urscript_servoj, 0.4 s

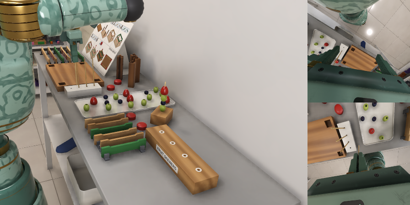R joints 100 15 -97 116 120 -102 -28, 353 -10 178, 6 -1 -100, -34 -94 -1, 3. L joints 123 41 -92 144 146 -100 131, 255 138 282, 0 0 -100, 0 100 0, 110. Torso joints 368. Base. Camera -282 -969 548, 69 58 -43, 67 -74 8
servoj([1.7501, 0.2599, -1.6864, 2.0227, 2.0915, -1.7790, -0.4833]) # right
rq_move(249) # right
servoj([2.1461, 0.7208, -1.6128, 2.5066, 2.5437, -1.7434, 2.2881]) # left
rq_move(0) # left
set_torso([0.368])
set_base([0.000, 0.000, 0.0000])

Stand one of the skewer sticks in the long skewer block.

servoj([1.7538, 0.6121, -1.6754, 2.2586, 2.1064, -1.8239, -0.5806]) # right
rq_move(254) # right
servoj([2.1426, 0.7190, -1.6152, 2.5070, 2.5386, -1.7424, 2.2893]) # left
set_torso([0.369])
set_base([0.000, 0.000, 0.0003])
